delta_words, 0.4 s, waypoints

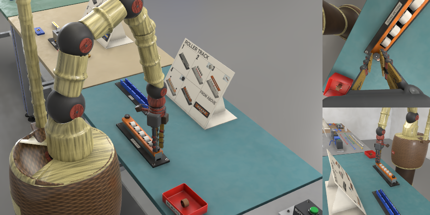R -17 1292 1695, 0 100 -1, 37 1 93, 23. Camera 1372, 0 55 84, 100 0 0

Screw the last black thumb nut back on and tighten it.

R right 1 up 2 cw 52 tipright 1 close 8
